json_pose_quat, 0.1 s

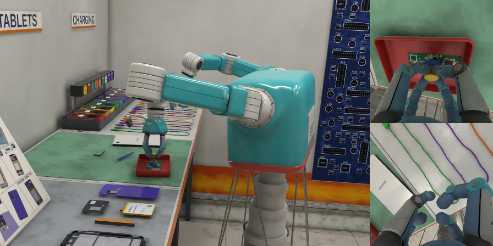R 468 -150 915, 33 12 -94, -88 -33 -35, 6, tips 0 0 123, 19 0 91, 0 19 91, -19 0 91. L 355 263 842, -4 15 -99, 93 -36 -10, 11, tips 0 12 120, 12 0 121, 0 -12 121, -12 0 121. Base. Camera -225 1464 1303, 36 -90 -25, -93 -38 4
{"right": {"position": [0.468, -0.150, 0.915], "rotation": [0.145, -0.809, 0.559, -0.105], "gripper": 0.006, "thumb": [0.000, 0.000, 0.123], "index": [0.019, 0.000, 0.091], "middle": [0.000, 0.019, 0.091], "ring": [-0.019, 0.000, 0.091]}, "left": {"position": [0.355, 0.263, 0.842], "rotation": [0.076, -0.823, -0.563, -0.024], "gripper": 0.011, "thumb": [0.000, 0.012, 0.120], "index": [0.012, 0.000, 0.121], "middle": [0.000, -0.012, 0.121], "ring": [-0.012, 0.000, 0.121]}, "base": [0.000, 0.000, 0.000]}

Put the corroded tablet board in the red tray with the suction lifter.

{"right": {"index": [0.019, 0.000, 0.092], "middle": [0.000, 0.020, 0.091], "ring": [-0.019, 0.000, 0.092]}, "left": {"position": [0.355, 0.262, 0.839], "rotation": [0.152, -0.818, -0.553, -0.040], "gripper": 0.000, "thumb": [0.001, -0.016, 0.097], "index": [-0.028, 0.000, 0.076], "middle": [0.002, 0.027, 0.080], "ring": [0.027, 0.000, 0.082]}}
